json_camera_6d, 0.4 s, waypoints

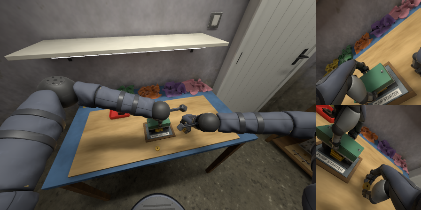R 153 139 599, 0 73 69, -21 -67 71, 17, tips 16 31 124, 24 63 126, 7 63 125, -9 40 60, -21 40 54. L 1 90 593, 0 73 69, 21 67 -71, 53, tips 16 -11 124, 23 -79 125, 6 -79 125, -10 -42 56, -22 -42 51. Base. Head -2 43. Camera 567, 0 -73 -69
{"right": {"position": [0.153, 0.139, 0.599], "rotation": [-0.978, 0.140, -0.153, -0.207, -0.672, 0.710], "gripper": 0.017, "thumb": [0.016, 0.031, 0.124], "index": [0.024, 0.063, 0.126], "middle": [0.007, 0.063, 0.125], "ring": [-0.009, 0.040, 0.060], "little": [-0.021, 0.040, 0.054]}, "left": {"position": [0.001, 0.090, 0.593], "rotation": [0.977, -0.149, 0.155, 0.215, 0.671, -0.709], "gripper": 0.053, "thumb": [0.016, -0.011, 0.124], "index": [0.023, -0.079, 0.125], "middle": [0.006, -0.079, 0.125], "ring": [-0.010, -0.042, 0.056], "little": [-0.022, -0.042, 0.051]}, "base": [0.000, 0.000, 0.000], "head": [-0.033, 0.755]}

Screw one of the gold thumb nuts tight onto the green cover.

{"right": {"position": [0.153, 0.137, 0.599], "rotation": [-0.976, 0.146, -0.159, -0.216, -0.667, 0.713], "gripper": 0.003, "thumb": [0.017, 0.046, 0.120], "index": [0.023, 0.055, 0.124], "middle": [0.006, 0.055, 0.122], "ring": [-0.010, 0.041, 0.057], "little": [-0.021, 0.041, 0.051]}, "left": {"position": [0.001, 0.090, 0.592], "rotation": [0.977, -0.149, 0.155, 0.215, 0.671, -0.709], "gripper": 0.038, "thumb": [0.016, -0.034, 0.120], "index": [0.022, -0.068, 0.124], "middle": [0.006, -0.066, 0.123], "ring": [-0.010, -0.042, 0.057], "little": [-0.022, -0.042, 0.051]}, "base": [0.000, 0.000, 0.001], "head": [-0.033, 0.755]}
